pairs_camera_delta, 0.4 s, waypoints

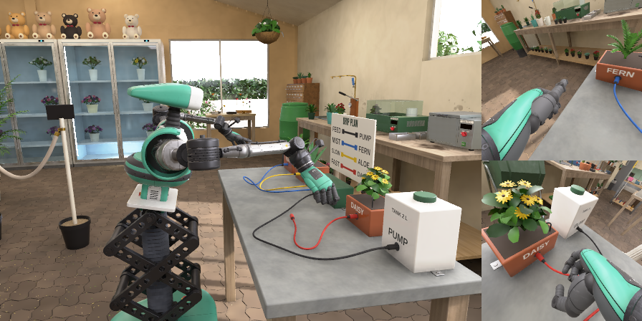R 292 145 1143, 24 87 43, 52 26 -81, 12, tips 17 28 106, 17 66 107, 7 43 74, -10 41 66, -22 39 60. L 9 -53 1956, 35 94 3, -44 19 -88, 0, tips 65 -96 80, 22 -56 84, 5 -57 88, -12 -53 84, -29 -50 73. Base. Camera 1324, -2 -98 -21

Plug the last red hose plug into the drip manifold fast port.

R: position x=-51 y=+3 z=+21 rotation rx=-1.2 ry=-23.5 rz=-9.9 grip=+1 thumb thumb_x=+0 thumb_y=+0 thumb_z=+0 index index_x=+0 index_y=+1 index_z=+0 middle middle_x=+0 middle_y=+0 middle_z=+0 ring ring_x=+0 ring_y=+0 ring_z=-1 little little_x=+0 little_y=+0 little_z=+0 | L: position x=+0 y=+0 z=+0 thumb thumb_x=+0 thumb_y=+0 thumb_z=+0 index index_x=+0 index_y=-1 index_z=+0 middle middle_x=+0 middle_y=+0 middle_z=+0 ring ring_x=+0 ring_y=+0 ring_z=+0 little little_x=+0 little_y=+1 little_z=+0 | base forward=+0 left=+0 turn_left=+0.0
